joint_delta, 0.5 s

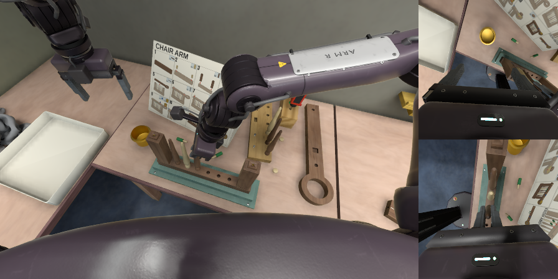R joints 102 28 -105 122 -56 0 103, 365 32 215, 5 36 -93, 99 -15 0, 12. L joints 138 42 -133 101 -77 31 140, 487 264 334, 0 0 -100, 0 -100 0, 110. Torso joints 809. Base. Camera 121 -2 685, 52 -2 -86, -4 -100 0

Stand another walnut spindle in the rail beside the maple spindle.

R477496482488513477481488 L498496499493500503496500 T499 B500500500
